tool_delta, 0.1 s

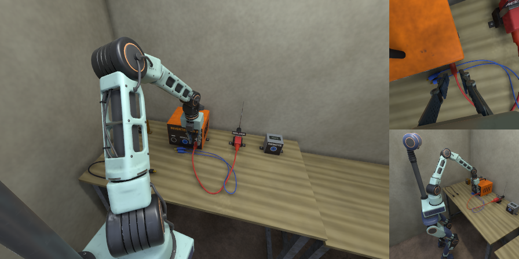R -6 602 709, 6 98 19, 96 0 -29, 33. Base. Camera 700, -1 60 80, 100 1 0

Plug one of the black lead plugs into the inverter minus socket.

R470479494496501520500 B500500500
